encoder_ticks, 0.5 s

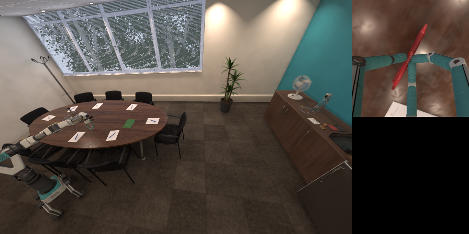R joints 76 130 -97 59 -59 75 -10, 20 -851 54, 0 0 -100, -41 91 0, 5, tips 0 -13 199, 7 5 197, -2 5 198. Torso joints 167. Base. Camera -1957 -560 1298, 48 -61 -63, -82 -56 -9
2918,3527,940,2722,1379,2905,1932,5,0,-13,199,7,5,197,-2,5,198,167,0,0,2048

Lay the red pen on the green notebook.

2919,3528,940,2722,1379,2905,1932,0,0,1,194,-5,-3,192,12,-7,191,167,-57,1,2082
